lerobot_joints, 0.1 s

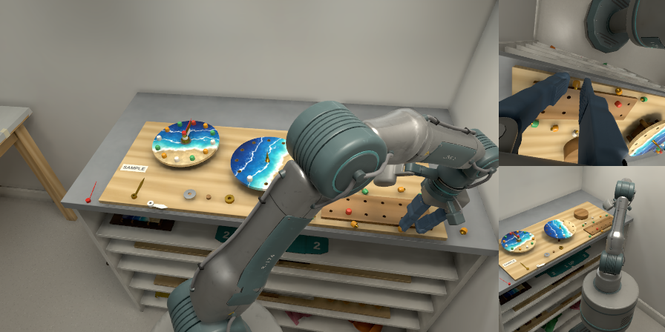R joints 54 30 90 8 73 -61, 368 -406 62, -2 26 -96, -7 96 26, 22. Torso joints 49. Base. Camera -201 -171 789, 68 19 -71, 21 -98 -5
{"j1.pos": 53.8, "j2.pos": 29.9, "j3.pos": 90.3, "j4.pos": 8.1, "j5.pos": 73.0, "j6.pos": -61.3, "grip.pos": 24, "t1.pos": 49.4, "forward.pos": 0.0, "left.pos": 0.0, "turn_left.pos": 0.0}

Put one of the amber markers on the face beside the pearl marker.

{"j1.pos": 53.5, "j2.pos": 30.1, "j3.pos": 91.0, "j4.pos": 7.8, "j5.pos": 72.3, "j6.pos": -62.4, "grip.pos": 24, "t1.pos": 49.4, "forward.pos": 0.0, "left.pos": 0.0, "turn_left.pos": 0.0}
